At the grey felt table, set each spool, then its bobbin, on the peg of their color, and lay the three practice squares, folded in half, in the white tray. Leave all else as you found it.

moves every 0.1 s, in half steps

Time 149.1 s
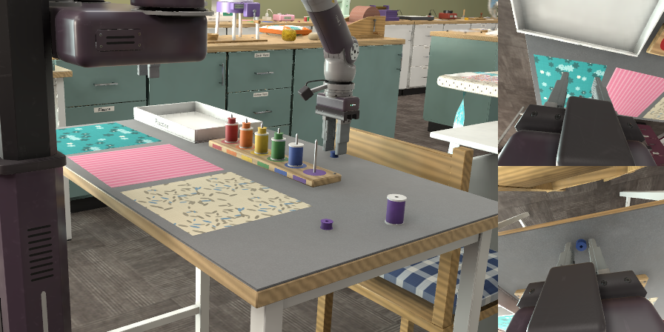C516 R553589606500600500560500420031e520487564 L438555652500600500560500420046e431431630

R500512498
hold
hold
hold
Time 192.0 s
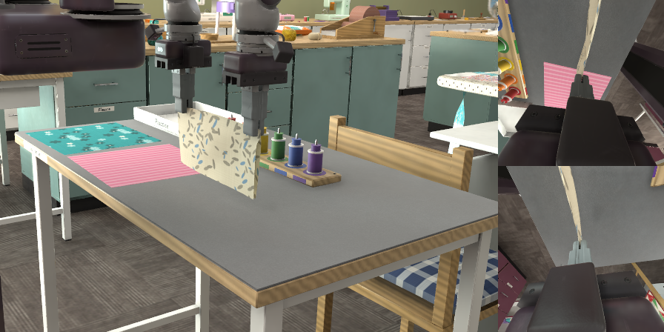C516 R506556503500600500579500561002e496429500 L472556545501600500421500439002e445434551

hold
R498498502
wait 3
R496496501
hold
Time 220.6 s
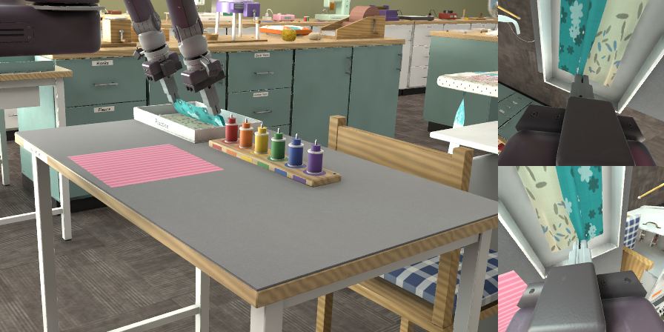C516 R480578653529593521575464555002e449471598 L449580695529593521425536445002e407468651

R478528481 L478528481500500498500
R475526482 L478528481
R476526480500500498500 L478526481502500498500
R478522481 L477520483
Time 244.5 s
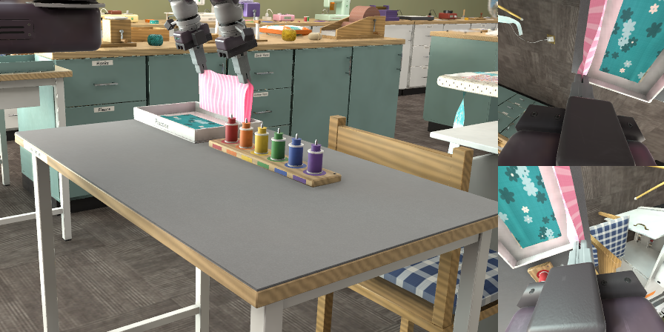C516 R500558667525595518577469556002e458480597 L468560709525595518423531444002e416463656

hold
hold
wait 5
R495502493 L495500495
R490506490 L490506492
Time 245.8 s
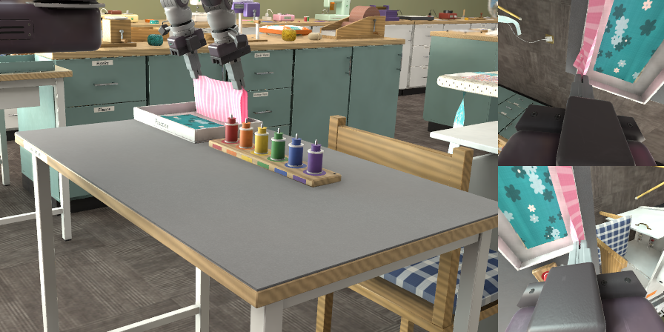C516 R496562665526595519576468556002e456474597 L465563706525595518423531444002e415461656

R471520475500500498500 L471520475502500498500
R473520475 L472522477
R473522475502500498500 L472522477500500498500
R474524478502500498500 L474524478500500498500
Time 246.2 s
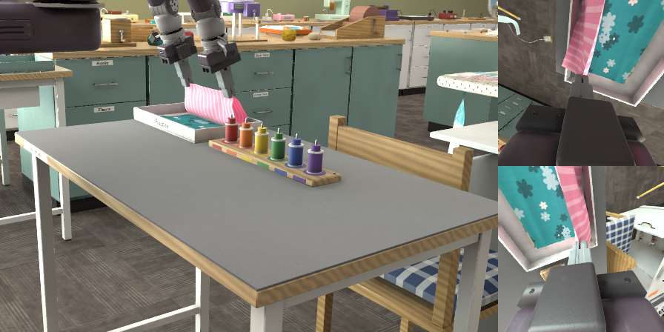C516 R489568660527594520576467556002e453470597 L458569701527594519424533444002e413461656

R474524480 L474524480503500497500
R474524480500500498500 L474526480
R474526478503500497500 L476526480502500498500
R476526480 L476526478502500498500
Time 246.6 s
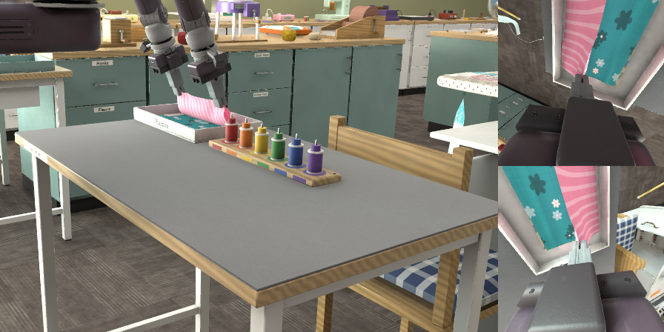C516 R485573656528594520576465555002e451470598 L453574698528594520424535445002e411463654

R476528480e490506508 L476526480503500497500
R476528480500500498500e492506508 L476528480
R476528480 L478528481500500498500
R476528480502500498500 L478528481500500498500
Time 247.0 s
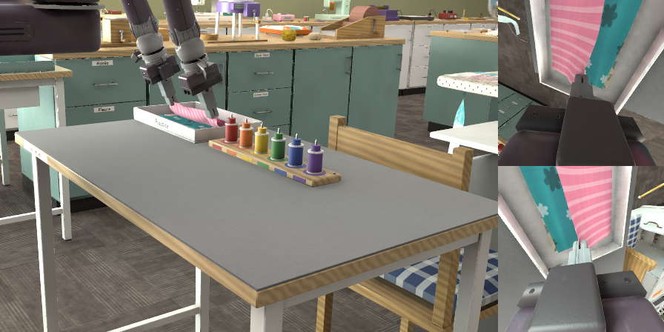C516 R479580652530593521575464555002e448471599 L448581694530593521425537445002e406469651

R478524481 L477524483
R478522481 L477520483
R483514484 L481514483
R487508487 L488508489
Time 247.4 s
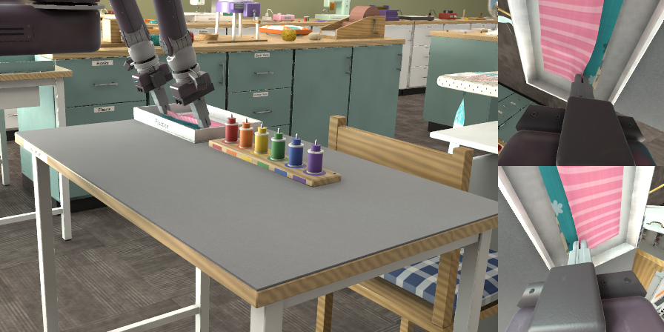C516 R475585649530593522575463555002e446474598 L443586690530593522425537445002e402474647

R492504492 L493504494
hold
hold
R501498496
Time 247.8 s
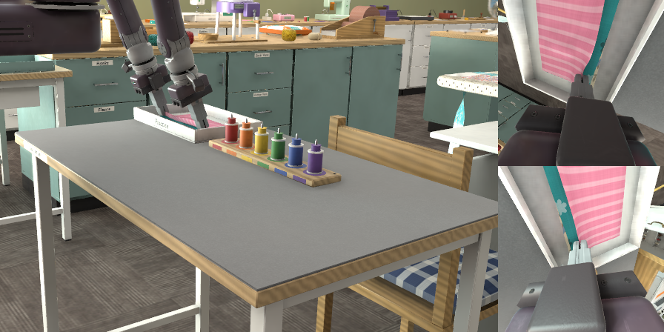C516 R474586648530593522575463555002e445474598 L442587690530593522425537445002e402475647

hold
hold
hold
R498498498500500498518 L501498496502500498518
hold
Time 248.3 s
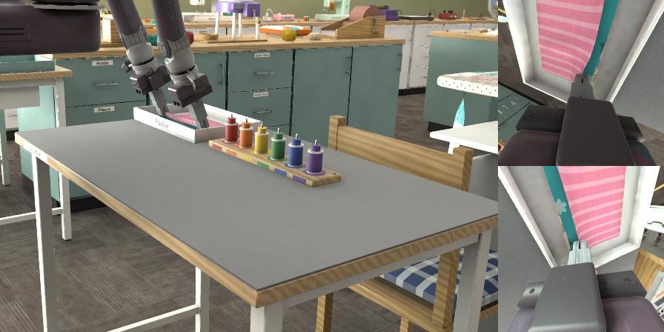C516 R474586648530593522575462555013e445474598 L442587690530593522425537445007e401475646

L498496498500500500500
hold
hold
L500498498
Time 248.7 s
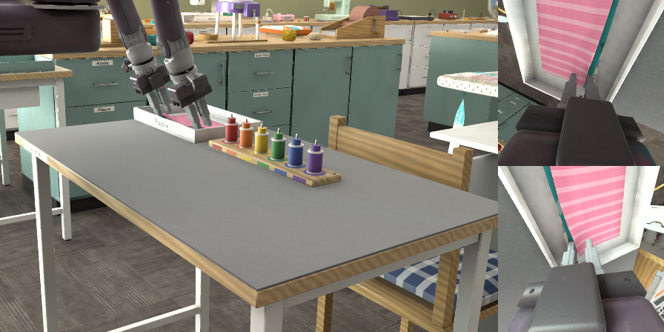C516 R474586648531593522575462555020e445474598 L442587690530593522425537445020e401475646

hold
R497492495500500502500 L497494495
R494486492 L494486492500500502500
R489476487497500503500 L488474489497500503500
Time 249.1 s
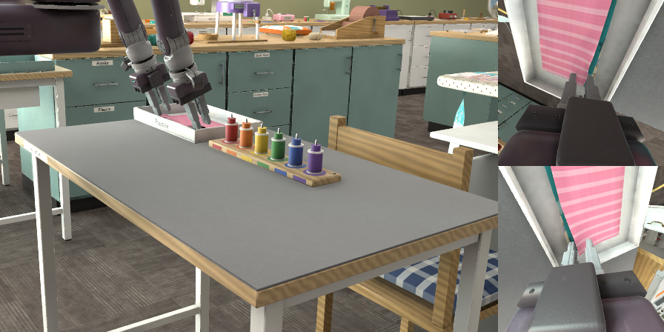C516 R473584648530593522575463555020e445473598 L442586689530593522425537445020e401474646

R485466484497500505500 L483464486497500505500
R483456484494500509500 L481456485494500509500
R483452484491500512500 L481452483491500514500
R483452484488500516500e503472503 L483452486488500516500e526430530
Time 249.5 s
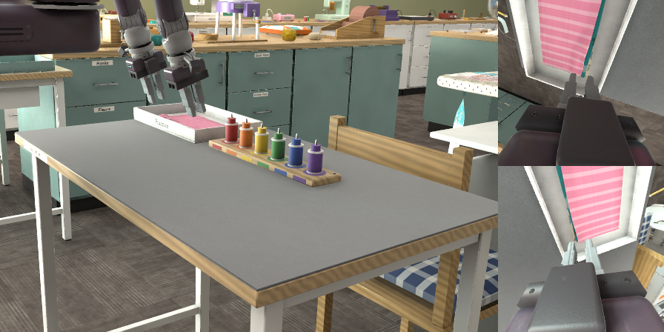C516 R470576645524595518577470556020e445463598 L438577687524595518423530444020e403461649

R485454484488500516500 L483454486488500516500
R485458486491500514500 L485460486491500512500
R488468491493500511500 L488470489493500511500
R493482494 L493482494
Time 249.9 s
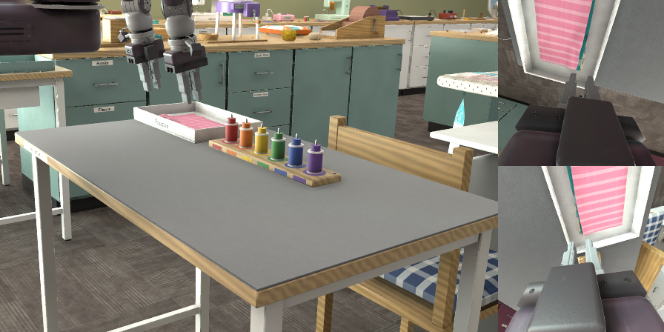C516 R467567643515598511579482558020e446456596 L435569685515598511421518442020e406451652

hold
L499498496
hold
R499498496
hold
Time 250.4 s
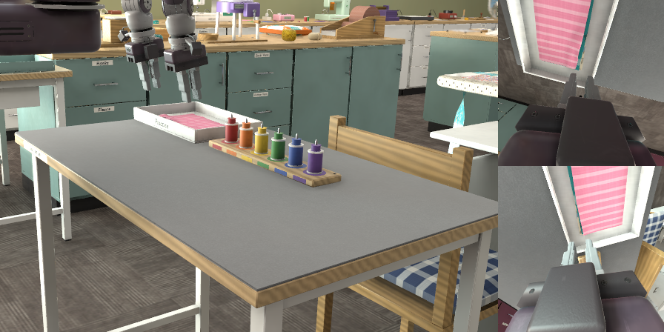C516 R467567643514598511579482558020e446455596 L435568685514598511421518442020e406450652

hold
R490490492498500502540 L490490492498500502540
R479480483497500503540 L479480485497500503540
R463468473496500507540 L463466473496500507540
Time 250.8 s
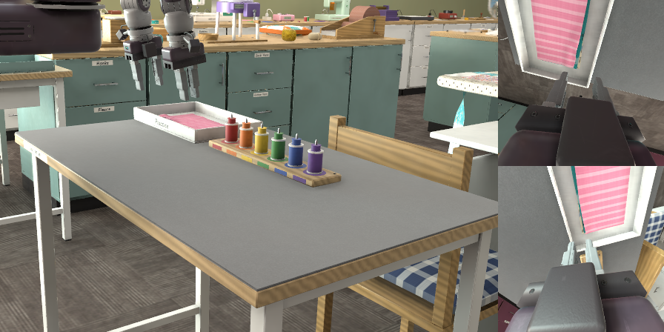C516 R465565641513599509580484558020e445453595 L433567683513599509420516442060e405448651

R453458465494500509540 L451456464494500509534
R446450459492500510540 L444450459492500510500
R442448458492500510534 L442448458492500510500
R442450458492500510500 L444450459493500511500
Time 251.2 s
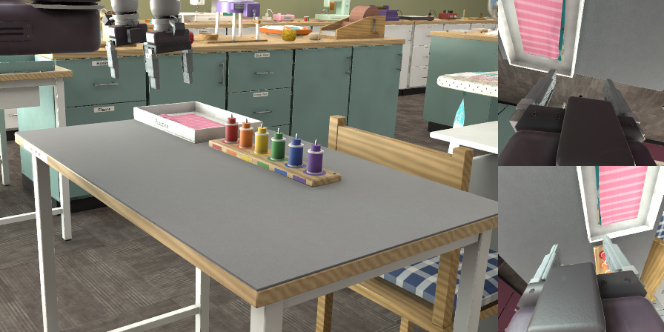C516 R454556634507600505580492559094e440442591 L422557676507600504419508441094e399437647

R447454461493500511500 L447454461493500511500
R459464470494500509500 L459464470493500511500
R474474480494500507500 L474474480494500507500
R486486489 L486486489
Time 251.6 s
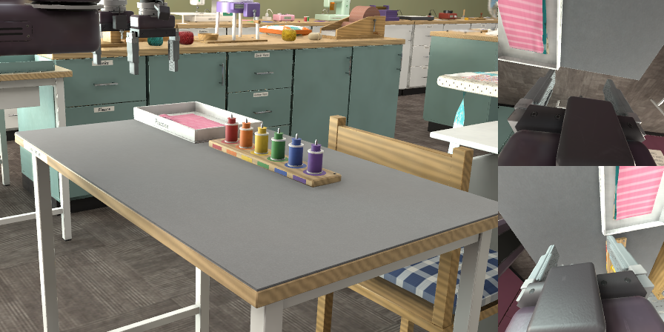C516 R445548627501600500581499559094e436434587 L413549669501600501419501441094e395429642

hold
hold
hold
hold
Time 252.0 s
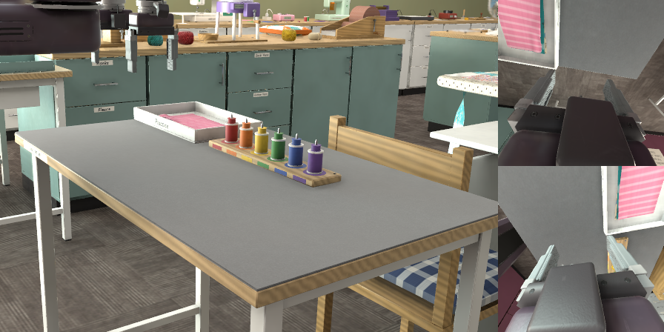C516 R444547627500600500581500559094e436434586 L413549669501600500419500441094e394429642

hold
hold
hold
hold
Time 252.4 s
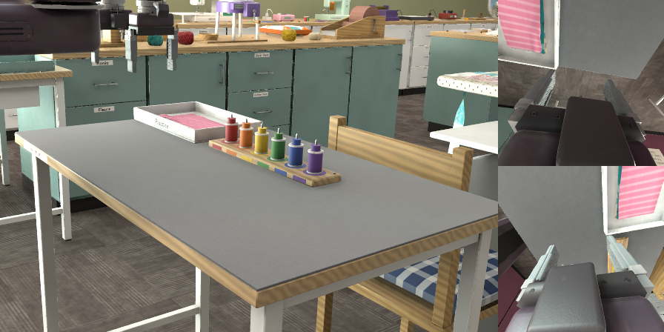C516 R444547627500600500581500559094e436434586 L413549669501600500419500441094e394429642

hold
hold
hold
hold
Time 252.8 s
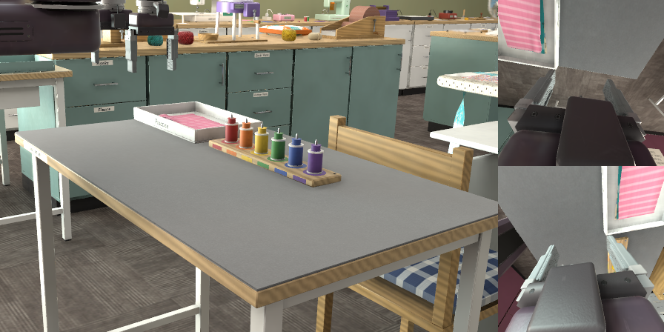C516 R444547627500600500581500559094e436434586 L413549669501600500419500441094e394429642

done
